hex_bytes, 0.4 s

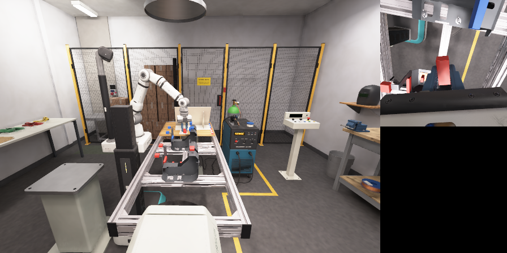R -47 407 1215, 0 100 0, 97 0 24, 22. Base. Camera 638, 0 30 96, 100 0 0

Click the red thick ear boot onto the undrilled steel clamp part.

37C8116C080F7FC9F5FFF800800800
